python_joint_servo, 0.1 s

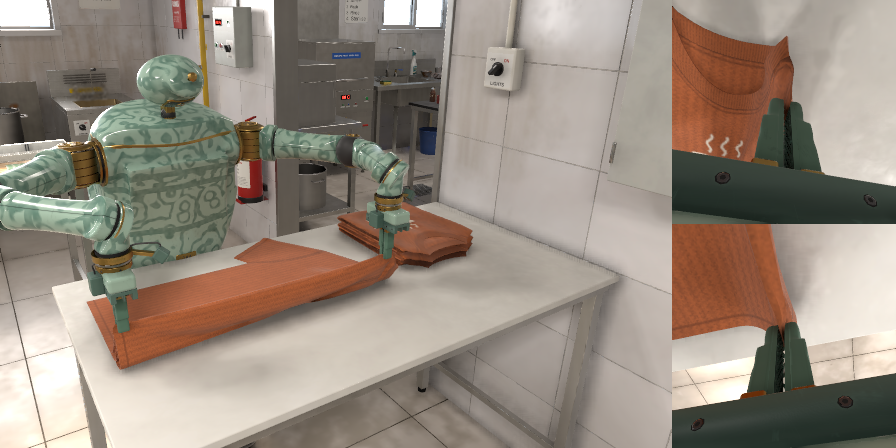R joints 107 50 -93 88 -123 110 -82, 573 -303 97, -1 0 -100, 100 -8 -1, 4. L joints 102 43 -84 71 125 -115 -28, 623 325 97, 0 0 -100, 100 -7 0, 3. Torso joints 215. Base. Camera 1527 -550 652, -73 58 -36, 62 79 2
right.servo_j([1.874, 0.864, -1.619, 1.539, -2.143, 1.916, -1.436])
right.gripper.move(0.004)
left.servo_j([1.785, 0.750, -1.473, 1.235, 2.188, -2.004, -0.497])
left.gripper.move(0.003)
torso.move(0.215)
base.move(0.000, 0.000, 0.000)

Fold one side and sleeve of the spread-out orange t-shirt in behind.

right.servo_j([1.842, 0.821, -1.624, 1.457, -2.150, 1.873, -1.453])
right.gripper.move(0.000)
left.servo_j([1.750, 0.691, -1.457, 1.129, 2.134, -1.965, -0.566])
left.gripper.move(0.000)
